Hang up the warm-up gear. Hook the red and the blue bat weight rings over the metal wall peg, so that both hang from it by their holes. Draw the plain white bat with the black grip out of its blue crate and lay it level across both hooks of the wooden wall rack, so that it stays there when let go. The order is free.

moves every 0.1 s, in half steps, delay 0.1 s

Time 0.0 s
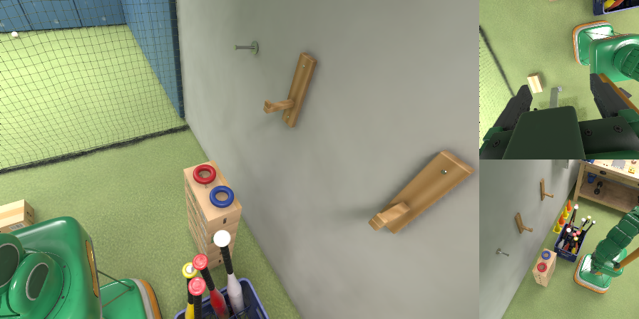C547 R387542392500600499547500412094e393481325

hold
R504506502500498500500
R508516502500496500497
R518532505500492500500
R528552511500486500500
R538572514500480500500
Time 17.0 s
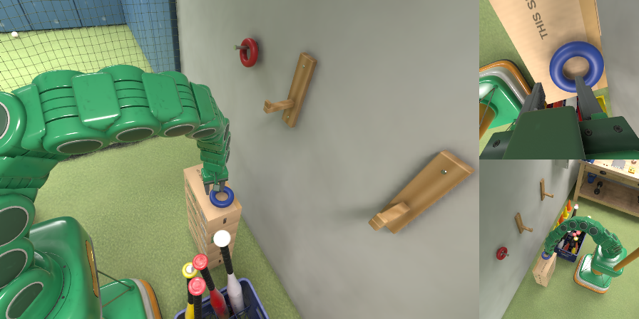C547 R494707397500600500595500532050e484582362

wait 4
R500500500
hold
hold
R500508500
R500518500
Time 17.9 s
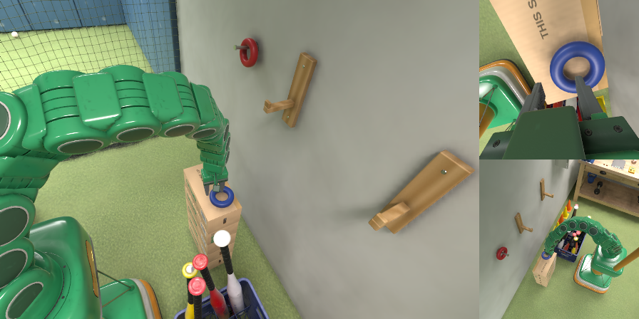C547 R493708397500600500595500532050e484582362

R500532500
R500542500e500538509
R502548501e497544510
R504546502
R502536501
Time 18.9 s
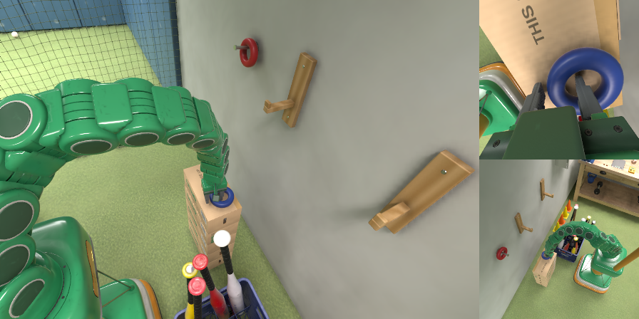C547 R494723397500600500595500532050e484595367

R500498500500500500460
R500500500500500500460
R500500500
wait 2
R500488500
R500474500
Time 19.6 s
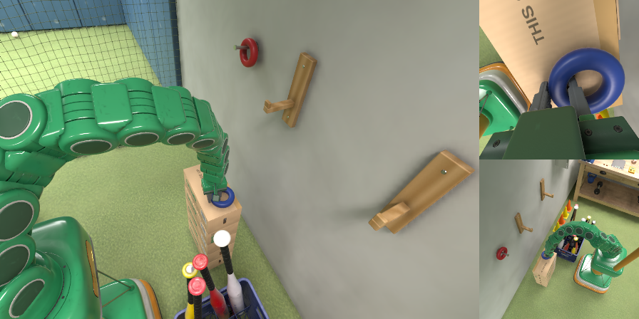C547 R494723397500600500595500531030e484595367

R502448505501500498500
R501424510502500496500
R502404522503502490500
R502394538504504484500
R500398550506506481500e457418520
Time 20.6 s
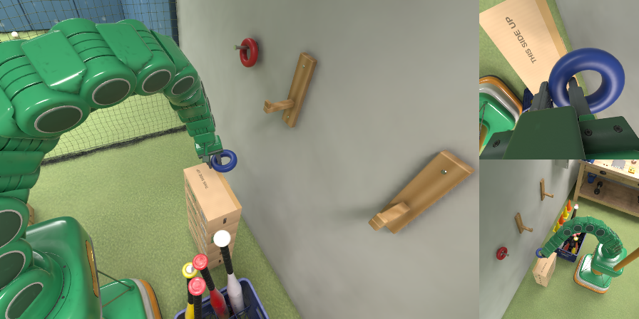C547 R493682416527596507593472523030e466561375

R498410574512502466500e396454552
R496410573513502464500e393464549
R496410573511500463500
R495410572512496461500
R496412571514494462500
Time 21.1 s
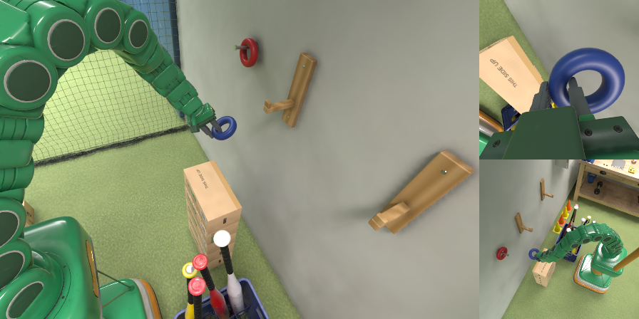C547 R493659436555582515580443517030e439549388

R495414568513494464500
R494416565511492463500
R495418563511490463500
R495420559511490463500e431520514
R494422556511488463500e437524511
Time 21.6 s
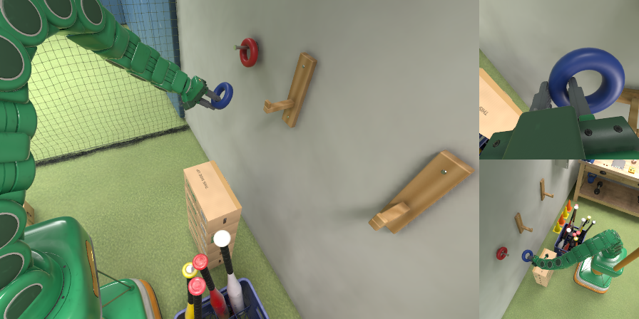C547 R491636454577557528555418513030e414549395

R493424553511488463500e443530508
R493424555511488463500
R494426556510488465500
R500430557510488465500
R522446555508490473500
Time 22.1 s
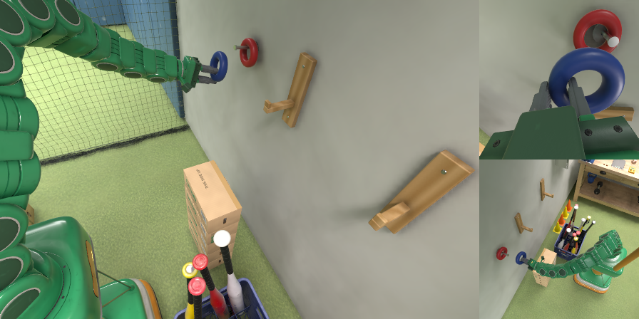C547 R490616469587526541525403509030e401556397

R543466551506492481500
R544482536
R530490521
R517496507501500498500
R507498499
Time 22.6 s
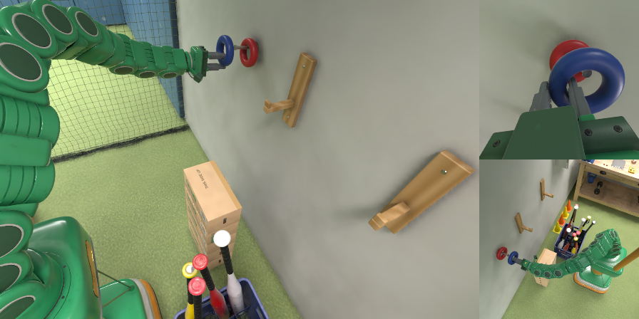C547 R497608481588511547510401506030e408563401

hold
hold
R508498502
R518500508
R533500516
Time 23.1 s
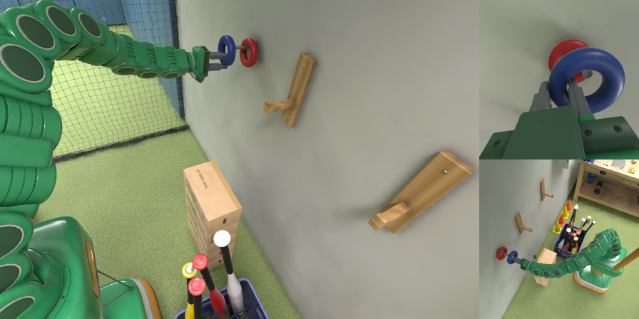C547 R498608481588511547509401505030e409563401

R545502522
R550504525
R548506522
R534508517
R520508509
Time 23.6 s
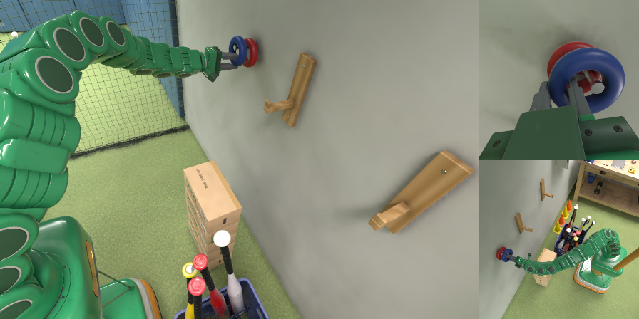C547 R510610487588511547510401506030e422567405

R510504503
hold
hold
hold
R500498500501500498520
hold
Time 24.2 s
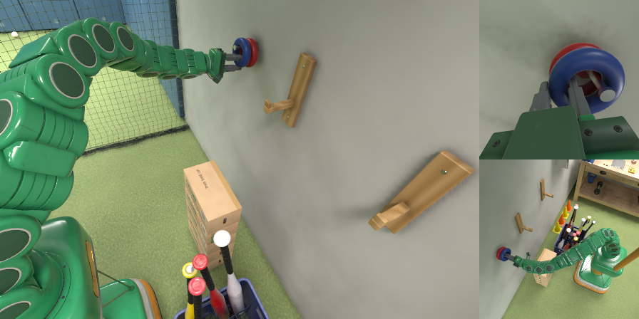C547 R512612488588511547509401505030e425569405

hold
hold
R495500497
R484500491
R467500482e462484495
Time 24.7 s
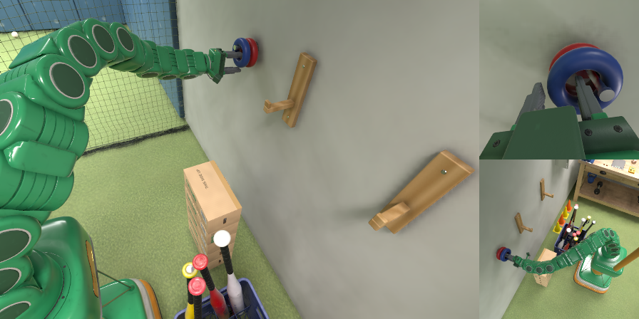C547 R512612488588510547509401505050e425569405

R448500469
R437512452496502503500
R443530430490508501500
R463546418486512501503
R494568412478516502500
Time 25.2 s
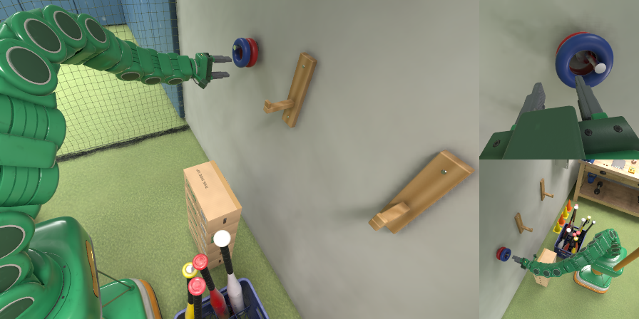C547 R499614477588511546509401508050e409566401

R511576413476516503500
R517580411476518503500
R517578411476518503505
R518580409476518503500e511522508
R518578409476518503500e517526511
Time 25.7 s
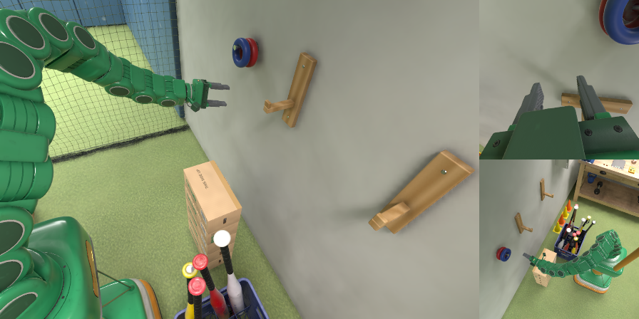C547 R501633453593520530512404526055e404571400

R517580411476518503500e517532511
R518578409476518503500e521536512
R515578410476516503500e524540511
R514576412477516501504e527542513
R517578411477518501500
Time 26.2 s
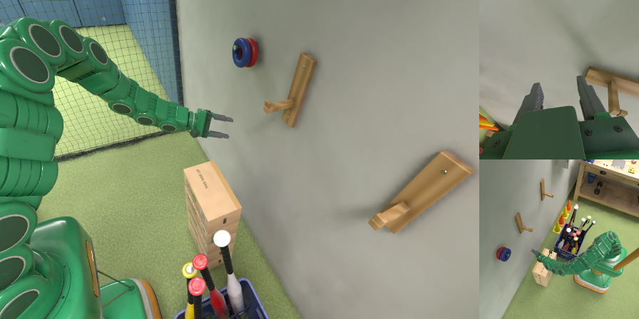C547 R506653429596525511518412544055e408580402

R516578408476518503504
R513576409476516503500
R512576411475514504500
R511578410475514504500
R508574411477514505500
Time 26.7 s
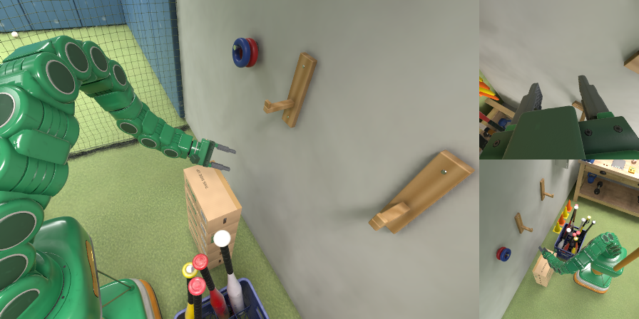C547 R510673406596527492526424559060e416594404

R505574412477512508500
R502578412476512510503
R500576413476510510500e544558499
R499574415478510511500
R495578413479510514500
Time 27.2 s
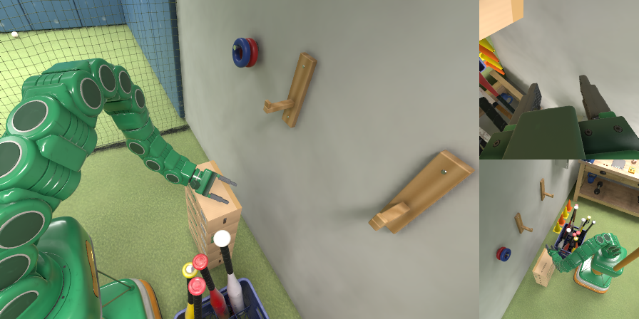C547 R512694382593529476537440571063e426610404

R493578414478508515500
R490576415477508517500
R489576412477508517500
R489576412477506517500
R490576415477506517500
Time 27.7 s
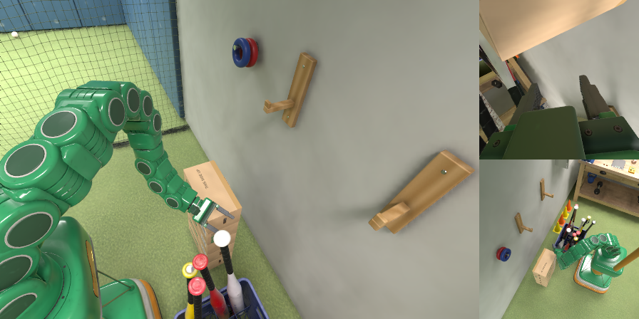C547 R510714358586534462549462578063e436627401

R487576415479506518500
R489570421480506516500
R490562431482506513500
R493548446487504511500
R495530463492502507500
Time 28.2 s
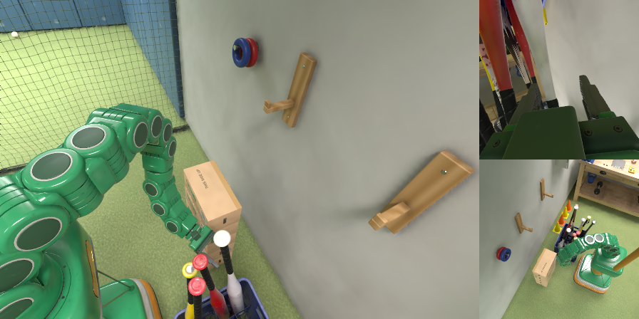C547 R507734336579537451557486581063e447646395

R496516477495502504500
hold
hold
hold
R506510497
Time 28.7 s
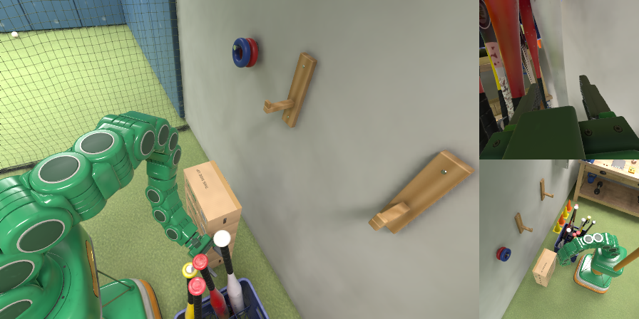C547 R506738331577538448559491580063e450650393

R514522492
R525540484
R537556479
R545568477
R547572473
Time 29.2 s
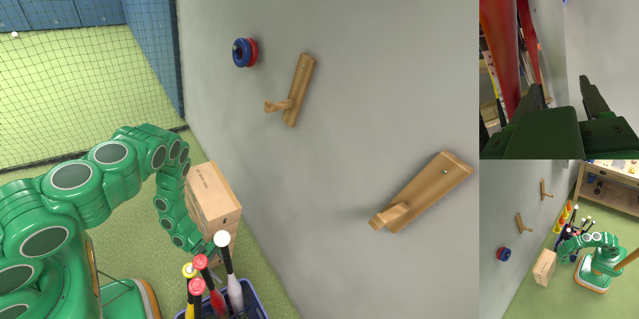C547 R513748327576537447559491580063e459657388

R545566472
R542556477
R529544484
R521528491
hold
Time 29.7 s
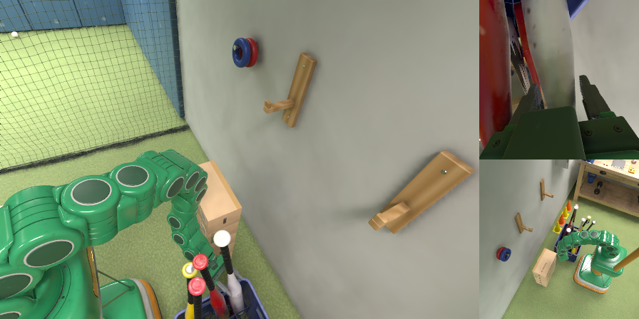C547 R523763321576537447559491580063e474672375

R503504499
R500500500
R500500500500500500460
R500500500500500500460
R500500500500500500460
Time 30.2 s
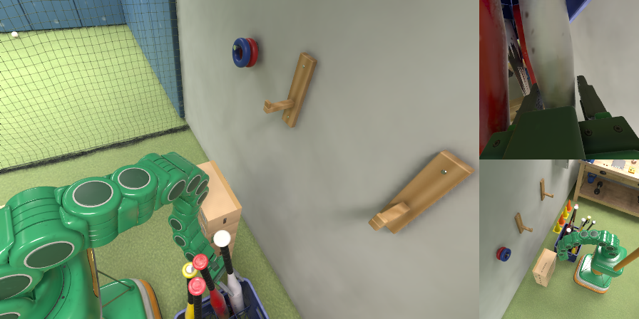C547 R524764321576538448559491580050e475673374

R500500500500500500490
R500500500500500500490
R500500500500500500490
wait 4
R499488502
R496472503
R496446503499500502500
R495420504
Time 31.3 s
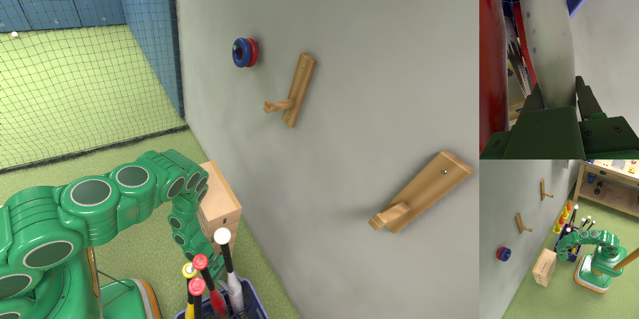C547 R523761321576538448559492580049e474671375

R493398505
R494386506498500499500e481402535
R496382507497502501500e485394531
R499382511499502502500e482390524
R503382511499500502500e484388516
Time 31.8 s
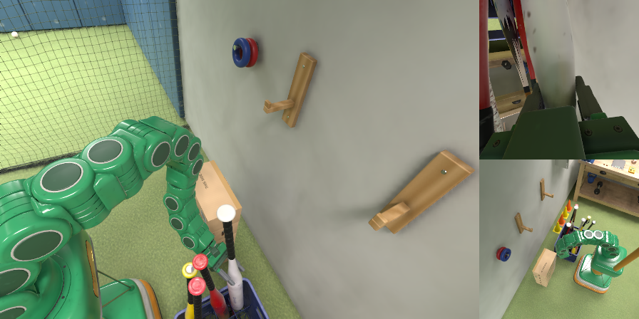C547 R521734323575540447559495580049e470646382

R510382515496500503500
R513386514495500504500
R518390517495500504500
R519388520494500506500
R519384520496498507500
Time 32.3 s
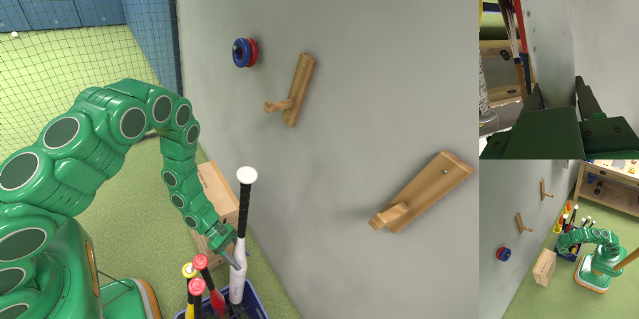C547 R525705327572543446559503581049e467614384

R520386518496498507500e501378473
R523388520494496506500e504382468
R530390528494490506500e497388469
R535392535492484507500e489400471
R539394537490480506500e484406471
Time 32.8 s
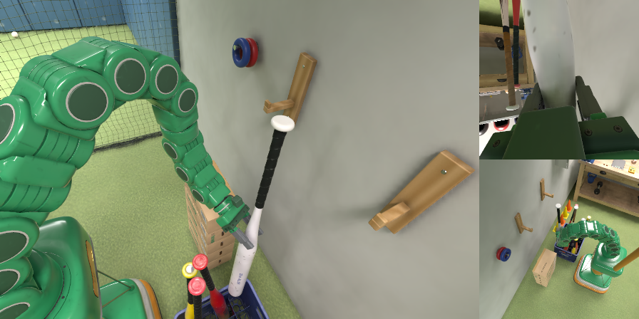C547 R531676333571546447554513583049e468581377

R538394535488478505500
R536392531485476506500
R532388529484476505500
R528386524483474502500e466422466
R522386521481474501500
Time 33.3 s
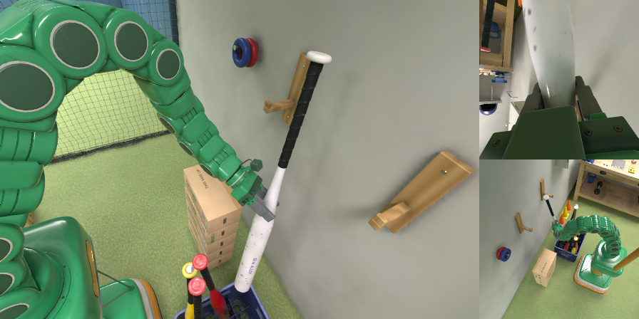C547 R540647342578545456535528590049e462556368

R520384518480474503500
R518382517478474502500
R517382514478472499500e454432459
R516384513478472499500e458436456
R514384512479474500500e459436455
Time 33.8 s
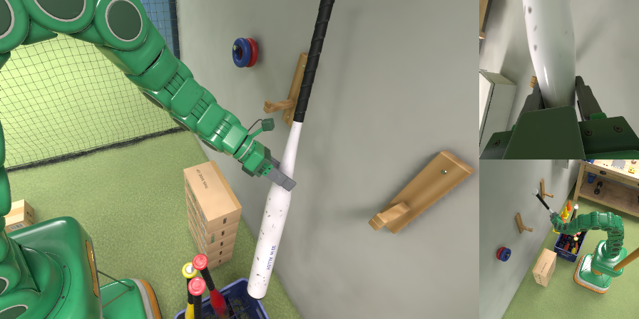C547 R545617346586540468511546588049e451536357

R516382513478474499500e459438455
R518382510476472498500e461444454
R522386505476470498500e464450453
R525386505476470498500e469452453
R528386499472470496500e475456454
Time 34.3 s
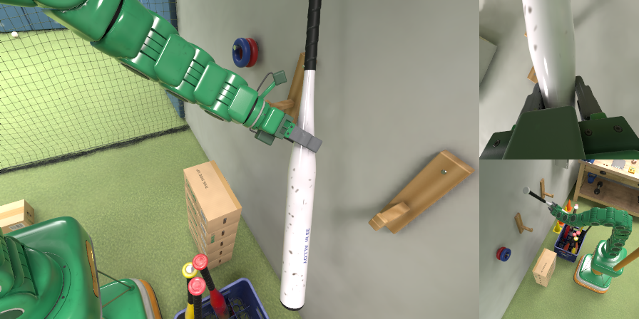C547 R551586349592536483490562578049e441519343

R531386497472470494500e481460455
R534390496473470495500
R534402491473474495500
R531418490476478494500
R523444492482484495500
